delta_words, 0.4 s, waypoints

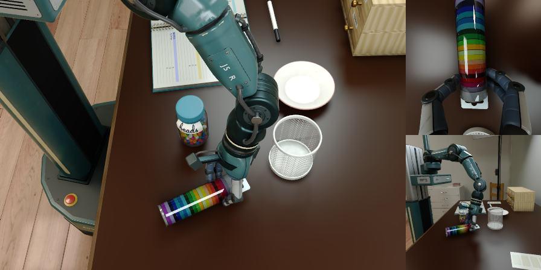R -11 698 287, -27 94 -23, -40 11 91, 39, tips 0 -27 122, 10 26 123, -10 26 123. Camera 724, -6 86 50, 100 6 0

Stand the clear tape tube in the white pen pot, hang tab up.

R up 13 tipright 1 close 15t500515496i500487497m500488497
